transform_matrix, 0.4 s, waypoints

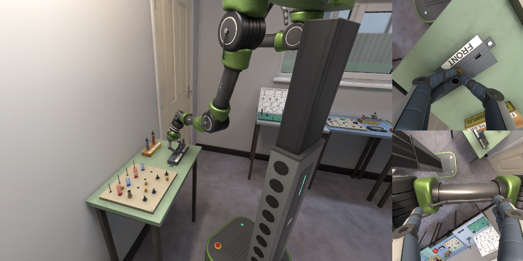R 249 -232 1642, 0 0 -100, 100 0 0, 126, tips 0 -75 146, 12 74 147, -12 74 147. L 528 215 887, -1 -12 -99, 20 97 -12, 5, tips 0 11 145, 12 -10 146, -12 -12 146. Base. Camera -365 775 1537, 70 -57 -43, -63 -78 2
right matrix: 0.000 1.000 -0.002 0.249 1.000 0.000 0.000 -0.232 0.000 -0.002 -1.000 1.642; gripper: 0.126; thumb: 0.000 -0.075 0.146; index: 0.012 0.074 0.147; middle: -0.012 0.074 0.147
left matrix: -0.979 0.205 -0.012 0.528 0.205 0.972 -0.119 0.215 -0.012 -0.119 -0.993 0.887; gripper: 0.005; thumb: 0.000 0.011 0.145; index: 0.012 -0.010 0.146; middle: -0.012 -0.012 0.146
base: 0.000 0.000 0.000

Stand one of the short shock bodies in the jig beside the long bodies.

right matrix: 0.001 1.000 -0.001 0.250 1.000 -0.001 0.000 -0.232 0.000 -0.001 -1.000 1.642
left matrix: -0.979 0.205 -0.013 0.528 0.205 0.972 -0.119 0.215 -0.012 -0.119 -0.993 0.891; gripper: 0.013; thumb: 0.000 0.016 0.145; index: 0.012 -0.016 0.146; middle: -0.012 -0.016 0.146
base: 0.000 0.000 -0.001
